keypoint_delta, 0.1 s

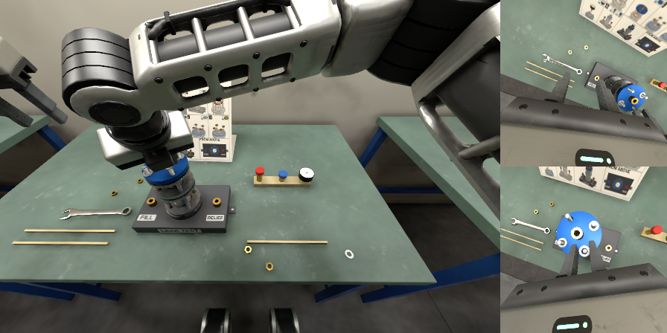R -172 237 247, -24 87 43, 87 0 49, 21. L -392 160 284, -5 96 27, 98 0 20, 49. Base. Head 0 46. Camera 1281, 0 72 70, 100 0 0

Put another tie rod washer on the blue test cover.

R500506500504500502496500498 L500500500 B500500500 E500500
